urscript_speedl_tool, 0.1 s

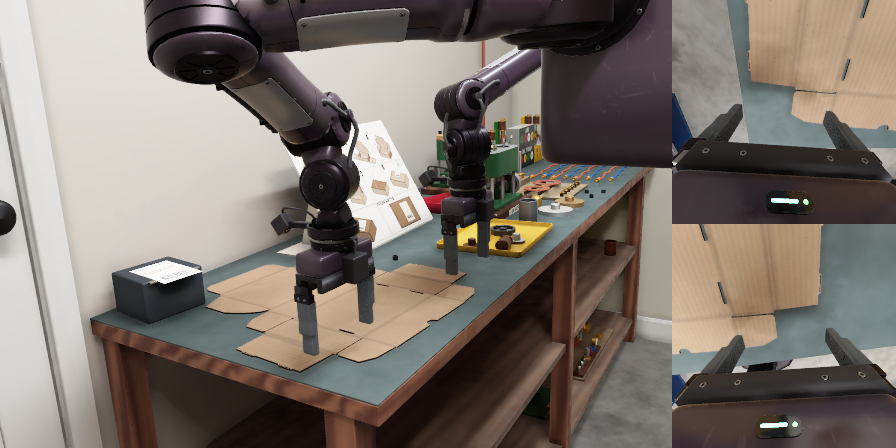R 222 345 1076, 0 100 0, 64 0 77, 110. L -16 344 790, 0 100 0, 64 0 77, 110. Base. Camera 397, -1 24 97, 100 6 0

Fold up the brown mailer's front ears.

speedl(in_tool([0.011, -0.002, 0.021, 0.00, 0.00, 0.00]), a=5) # right
rq_move(93) # right
speedl(in_tool([0.001, 0.000, 0.021, 0.00, 0.00, 0.00]), a=5) # left
rq_move(93) # left
set_base([0.000, 0.000, 0.00])
